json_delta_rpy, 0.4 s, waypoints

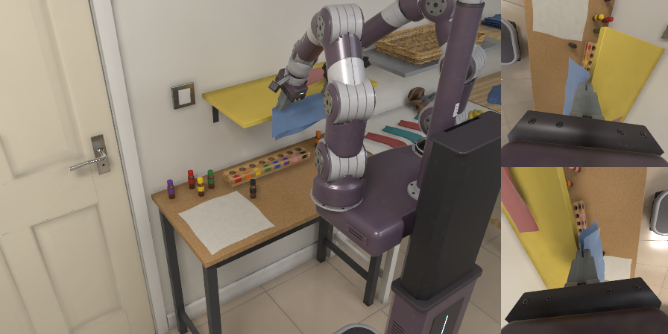R 450 -111 405, 47 1 -88, -88 0 -47, 2. L 452 72 405, 46 0 -89, 89 0 46, 2. Base. Camera -604 866 1027, 71 -45 -54, -55 -84 -2

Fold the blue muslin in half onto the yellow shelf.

{"right": {"position": {"x": -0.8, "y": -0.3, "z": 39.4}, "rotation": {"roll": -0.1, "pitch": -0.1, "yaw": 0.0}, "grip": 0.01}, "left": {"position": {"x": -0.2, "y": -0.2, "z": 39.4}, "rotation": {"roll": 0.1, "pitch": 0.0, "yaw": 0.0}}}
